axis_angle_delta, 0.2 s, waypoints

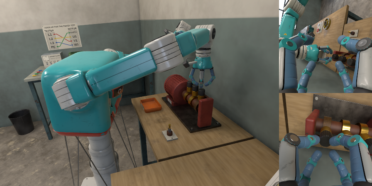R 533 -35 210, 1 -1 -100, 31 95 0, 27, tips 0 -22 120, 18 0 119, 0 18 119, -19 0 119. L 454 154 351, -28 -90 -33, -86 39 -34, 60, tips 0 37 123, 37 0 123, 0 -37 123, -37 0 123. Base. Camera 319 -767 505, -8 91 -40, 100 6 -8

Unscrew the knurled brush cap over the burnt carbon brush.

right position: 0.1 0.2 -1.8; rotation: 0.73 -0.66 0.18 0.1; gripper: 4.2; thumb: 0.0 -0.6 0.3; index: 1.0 0.0 0.4; middle: 0.0 1.0 0.4; ring: -1.0 0.0 0.4
left position: 0.0 0.0 0.0; rotation: 0.30 -0.76 -0.57 0.2; gripper: 6.1; thumb: 0.0 0.1 -0.1; index: 0.0 0.0 0.0; middle: 0.0 0.0 0.0; ring: 0.0 0.0 0.0
base: 0.0 0.0 -0.1
